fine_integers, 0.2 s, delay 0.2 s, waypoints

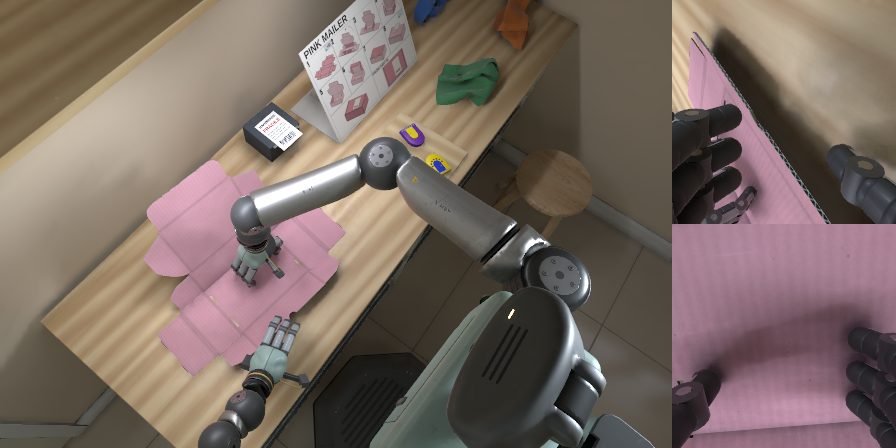R 576 -24 840, 1 1 -100, 7 100 1, 80, tips 0 -50 145, 23 48 147, 0 48 147, -23 48 147. L 399 75 873, 29 -71 -64, -23 60 -77, 54, tips 0 37 145, 23 -35 146, 0 -35 146, -23 -35 146. Base. Camera 214 185 1999, 23 -33 -91, -75 -66 5
57599,-2400,83983,1055,31347,217,8041,0,-5030,14479,2303,4791,14660,0,4780,14670,-2303,4839,14684,39860,7545,87267,-5031,26576,-12407,5417,0,3691,14457,2303,-3495,14643,0,-3496,14643,-2303,-3497,14642,0,0,0

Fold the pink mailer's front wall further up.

57635,-2551,82711,890,31361,212,7862,0,-4768,14569,2303,4822,14642,0,4797,14654,-2303,4739,14685,44321,7462,88575,-4992,26564,-12391,5383,0,3641,14472,2303,-3524,14647,0,-3525,14647,-2303,-3525,14647,36,19,-5
